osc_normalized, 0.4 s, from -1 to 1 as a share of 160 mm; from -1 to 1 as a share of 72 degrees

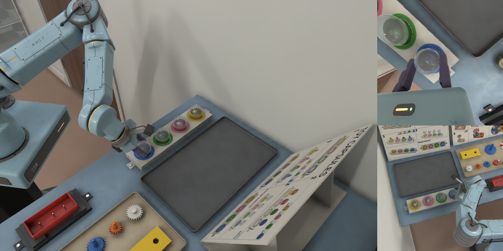R 523 31 48, 50 15 -85, 28 -96 0, 48. Base. Camera 755 -503 742, -11 69 -71, 99 15 -1

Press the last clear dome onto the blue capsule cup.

[0.004, 0.001, 0.024, 0.000, 0.000, 0.000, -0.01, 0.000, 0.000, 0.000]
